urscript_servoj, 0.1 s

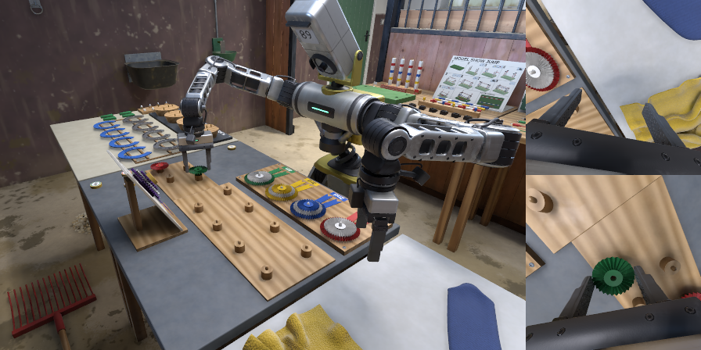R joints 115 43 -121 98 -73 74 -22, 463 -217 54, 0 0 -100, 94 -35 0, 63. L joints 120 75 -109 95 -82 99 -21, 411 430 131, 1 0 -100, 65 76 1, 95. Torso joints 311. Base. Camera 893 721 537, -54 -71 -45, -80 60 0
servoj([2.0091, 0.7513, -2.1149, 1.7177, -1.2801, 1.2998, -0.3773]) # right
rq_move(108) # right
servoj([2.1009, 1.3056, -1.9027, 1.6529, -1.4255, 1.7360, -0.3685]) # left
rq_move(35) # left
set_torso([0.311])
set_base([0.000, 0.000, 0.0000])

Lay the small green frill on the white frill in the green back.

servoj([2.0581, 0.7508, -2.0870, 1.7692, -1.2515, 1.3420, -0.3269]) # right
rq_move(113) # right
set_base([0.000, 0.000, 0.0001])
